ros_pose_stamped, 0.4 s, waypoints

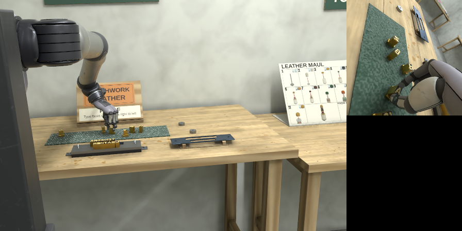R 539 -237 26, -1 1 -100, -63 -78 0, 5, tips 13 26 104, 13 49 105, 5 37 56, -8 33 50. Base. Camera -750 -312 435, 95 -12 -28, -14 -99 -3
pose: {position: {x: 0.5391, y: -0.2374, z: 0.0265}, orientation: {x: -0.943, y: 0.332, z: 0.004, w: 0.002}}
gripper: {position: 0.0048}
thumb: {thumb_x: 0.0126, thumb_y: 0.0256, thumb_z: 0.1042}
index: {index_x: 0.0132, index_y: 0.0492, index_z: 0.1052}
middle: {middle_x: 0.0051, middle_y: 0.0368, middle_z: 0.0562}
ring: {ring_x: -0.0080, ring_y: 0.0334, ring_z: 0.0503}
base: {forward: 0.0000, left: 0.0000, turn_left: 0.000}

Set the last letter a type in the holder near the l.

pose: {position: {x: 0.5388, y: -0.2380, z: 0.0393}, orientation: {x: -0.943, y: 0.332, z: 0.004, w: 0.002}}
gripper: {position: 0.0000}
thumb: {thumb_x: 0.0135, thumb_y: 0.0369, thumb_z: 0.1008}
index: {index_x: 0.0149, index_y: 0.0383, index_z: 0.1012}
middle: {middle_x: 0.0051, middle_y: 0.0368, middle_z: 0.0533}
ring: {ring_x: -0.0080, ring_y: 0.0344, ring_z: 0.0476}
